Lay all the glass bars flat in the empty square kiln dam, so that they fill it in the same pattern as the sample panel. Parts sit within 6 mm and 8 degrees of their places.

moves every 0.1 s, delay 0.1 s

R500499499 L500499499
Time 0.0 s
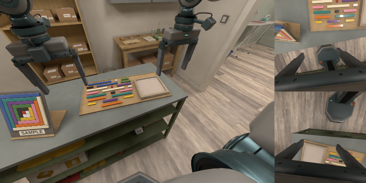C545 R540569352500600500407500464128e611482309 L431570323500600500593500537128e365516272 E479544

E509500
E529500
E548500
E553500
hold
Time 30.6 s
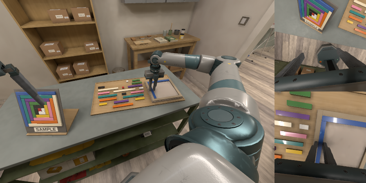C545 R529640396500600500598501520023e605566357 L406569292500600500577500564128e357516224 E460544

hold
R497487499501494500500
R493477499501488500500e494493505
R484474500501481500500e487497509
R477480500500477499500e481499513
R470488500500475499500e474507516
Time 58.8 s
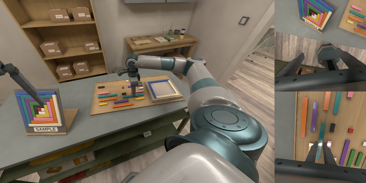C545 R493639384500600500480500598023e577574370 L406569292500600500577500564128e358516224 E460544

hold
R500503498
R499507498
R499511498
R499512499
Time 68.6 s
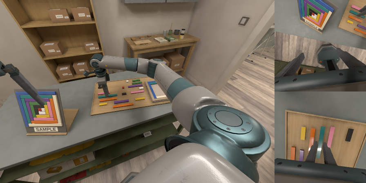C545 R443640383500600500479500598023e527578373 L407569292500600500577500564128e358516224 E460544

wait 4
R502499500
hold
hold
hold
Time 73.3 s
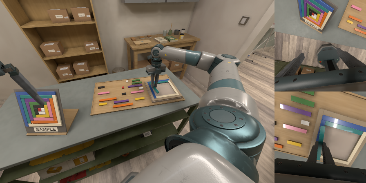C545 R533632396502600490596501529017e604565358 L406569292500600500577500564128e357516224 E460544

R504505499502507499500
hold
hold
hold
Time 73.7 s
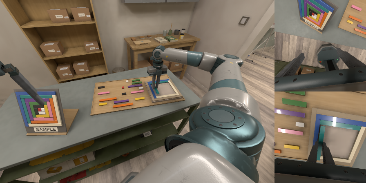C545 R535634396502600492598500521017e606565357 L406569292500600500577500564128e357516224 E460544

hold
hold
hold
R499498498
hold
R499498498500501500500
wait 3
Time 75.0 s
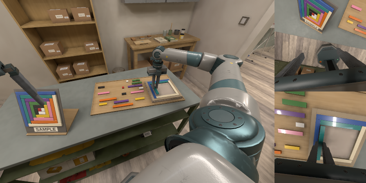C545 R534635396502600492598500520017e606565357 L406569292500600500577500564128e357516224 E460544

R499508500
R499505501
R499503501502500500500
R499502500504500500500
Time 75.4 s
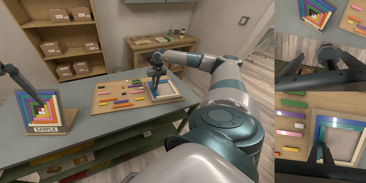C545 R534638397501600494598500520017e606566357 L406569292500600500577500564128e357516224 E460544

R498502499505500501500
R497502498506500501500
R497501498505500501500
hold
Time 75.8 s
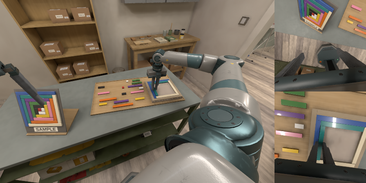C545 R533639397500600499598500520017e607565356 L406569292500600500577500564128e357516224 E460544

hold
R499499499
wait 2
R499499499500500501510
R499499499500500501506
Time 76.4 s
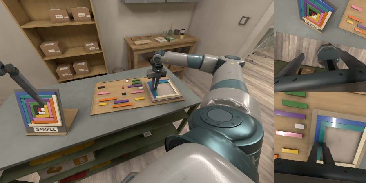C545 R533639397500600500598500520018e607565356 L406569292500600500577500564128e357516224 E460544

hold
hold
hold
hold
hold
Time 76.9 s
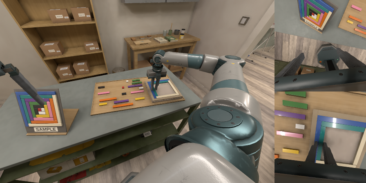C545 R533639397499600500598501520023e608565355 L406569292500600500577500564128e357516224 E460544

R497487497500494499500
R493477494500488499500
R484475489500481500500
R476481483500477500500
R468490479500475500500e481503513
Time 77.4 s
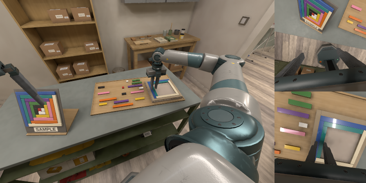C545 R531635396500600500596500529023e607565356 L406569292500600500577500564128e357516224 E460544

R464495477500474500500
R462497476500474500500
R462498475500474500500
R462499475500474500500
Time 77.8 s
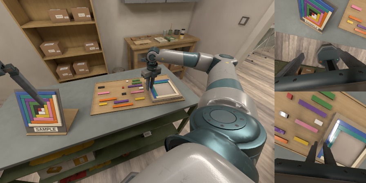C545 R521632390500600500585500553023e601566360 L406569292500600500577500564128e357516224 E460544

R462499475500474500500
R461499475500474500500
R462499475500474500500
R462499475500474500500
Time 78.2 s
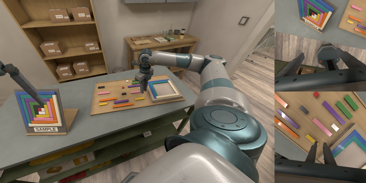C545 R510632383500600500567500574023e593569364 L406569292500600500577500564128e357516224 E460544

R462499475500474500500
R461499475500474500500
R461499475500474500500
R461499475500474500500
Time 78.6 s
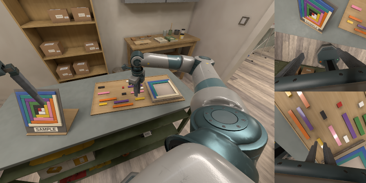C545 R498632375500600500544500590023e583572368 L406569292500600500577500564128e358516224 E460544

R462498475500474500500e460504512
R462498475500474500500
R462499475500474501500
R465506476500474501500
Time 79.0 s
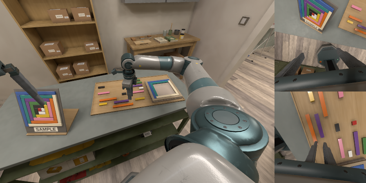C545 R487632368500600500518500598023e571574372 L406569292500600500577500564128e358516224 E460544

R468512479500474501500
R477518485500477500500
R486520490500480500500
R494515495500487500500
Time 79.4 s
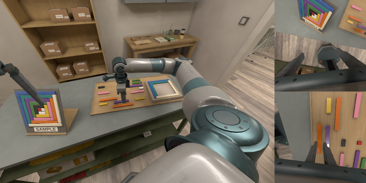C545 R477635362500600500491500600023e561576374 L406569292500600500577500564128e358516224 E460544

hold
hold
hold
hold
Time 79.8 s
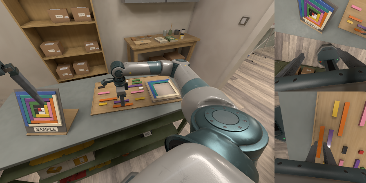C545 R475639361500600500480500598023e559578373 L406569292500600500577500564128e358516224 E460544

hold
R500504499
R500508498
R500512498
R500512498
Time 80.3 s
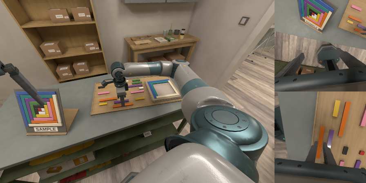C545 R475641361500600500480500598023e559579373 L406569292500600500577500564128e358516224 E460544

R500509499
hold
hold
R500499499500500500477
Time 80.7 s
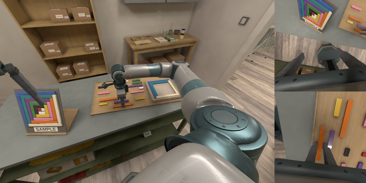C545 R475644361500600500480500598023e559581373 L406569292500600500577500564128e358516224 E460544

R500499499
hold
hold
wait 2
R500484499
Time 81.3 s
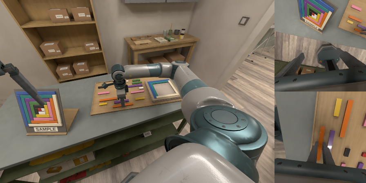C545 R475644361500600500480500598017e559581373 L406569292500600500577500564128e358516224 E460544

R502471499
R514462503
R531464508500500499500
R549474514500500498500
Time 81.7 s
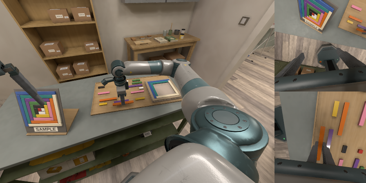C545 R477636361500600500480500598017e560578373 L406569292500600500577500564128e358516224 E460544

R561485517500500497500
R568493520501500497500
R570497520501500497500
R571498521
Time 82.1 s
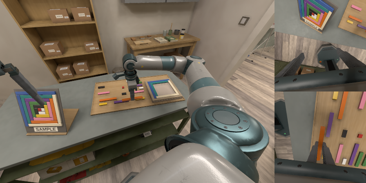C545 R497632368502600501480500598017e580572369 L406569292500600500577500564128e358516224 E460544

R571499520500500497500
R572499520500500497500
R572498521501500497500
R572498521501500497500
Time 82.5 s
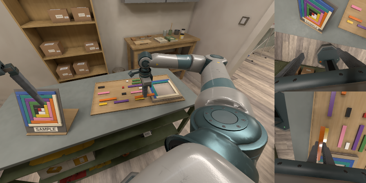C545 R516632373504600501480500598017e595568363 L406569292500600500577500564128e357516224 E460544

R572498521501500497500
R571498520
R571498520501500497500
R566498519
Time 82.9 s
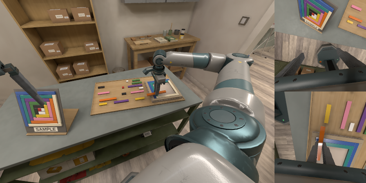C545 R537632380507600501480500598017e611562353 L406569292500600500577500564128e357516224 E460544

R559499517501500497500
R543503512500500499500
R527507507500500500500
R513507502
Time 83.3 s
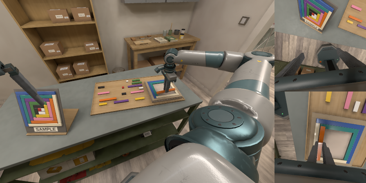C545 R555633386509600501480500598017e622555343 L406569293500600500577500564128e357516224 E460544

hold
R501501499
hold
hold
R500502498500501501500
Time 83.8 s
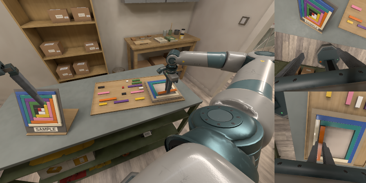C545 R556634386508600502480500598017e623555342 L406569293500600500577500564128e357516224 E460544

R501506497
R501509497500501502500
R500511498500500502500
R499508498
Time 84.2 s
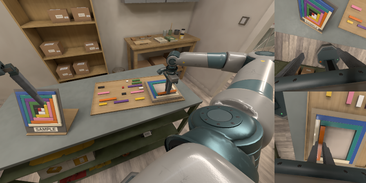C545 R556636386507600501481500598017e623555341 L406569292500600500577500564128e357516224 E460544

R497505498
R498502498500500502500
R498501497500500503500
R500501497499500505500
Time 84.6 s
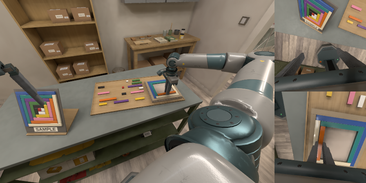C545 R556638386505600501480500598017e624555341 L406569293500600500577500564128e357516224 E460544

R500501496499500505500
R501501497499500504500
R500500498500500503500
hold
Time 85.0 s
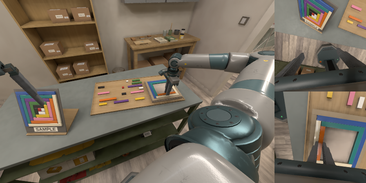C545 R556639385501600500480500598017e625553340 L406569293500600500577500564128e357516224 E460544

R500499498
hold
hold
hold
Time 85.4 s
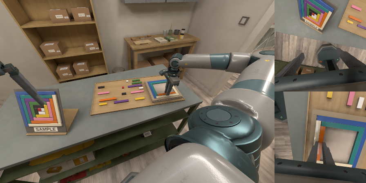C545 R556639385500600500480500598017e626553339 L406569293500600500577500564128e357516224 E460544

hold
R500499499500500500510
R500499499500500500506
hold
hold
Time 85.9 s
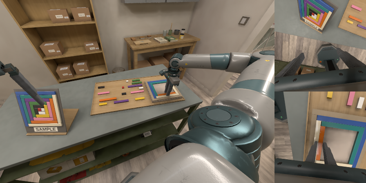C545 R556639385500600500480500598023e626553339 L406569293500600500577500564128e357516224 E460544

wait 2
R493487498
R483477497
R465475495
R449481494
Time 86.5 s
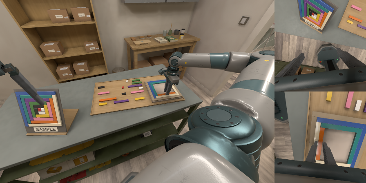C545 R552635385499600500480500598023e624554341 L406569293500600500577500564128e357516224 E460544

R434489492
R426495492e450526546
R421497492e443525547
R420498491
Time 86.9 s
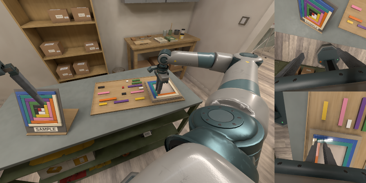C545 R532633383500600500480500598023e611561353 L406569293500600500577500564128e357516224 E460544

R419498491
R419498491
R419498491
R419498491
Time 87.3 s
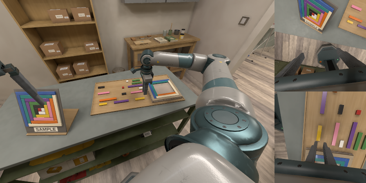C545 R510633381500600500480500598023e597567362 L406569292500600500577500564128e357516224 E460544

R419499491
R419499490e418511524
R419499490e418510519
R419498490e417506515
